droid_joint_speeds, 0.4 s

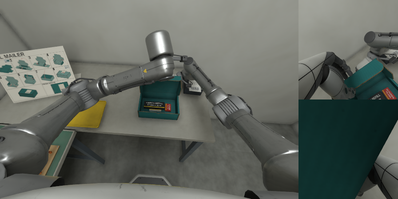R joints 49 17 -28 50 99 -74 -70, 679 -29 64, -18 43 -89, 10 90 41, 0, tips 17 42 134, 25 52 135, 6 54 135, -11 55 132. L joints 56 19 -53 114 25 -110 73, 604 -23 283, 0 1 -100, -100 2 0, 31, tips 15 -27 134, 26 -74 135, 7 -74 135, -11 -43 71. Torso joints 820. Base. Head 3 53. Camera 130 4 710, 59 3 -80, 6 -100 0

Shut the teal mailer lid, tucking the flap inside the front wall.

[-0.01, 0.01, 0.00, 0.04, 0.00, 0.01, 0.02, 1.00, 0.000, 0.000, 0.000, 0.000, 0.000, 0.000, 0.000, 0.000, 0.000, 0.000, 0.000, 0.000, 0.07, -0.05, 0.09, -0.48, 0.25, 0.22, -0.20, 0.70, 0.000, 0.000, 0.000, 0.000, 0.000, 0.000, 0.000, 0.000, 0.000, 0.000, 0.000, 0.000, -0.001, 0.000, 0.000, 0.000, 0.00, 0.00]
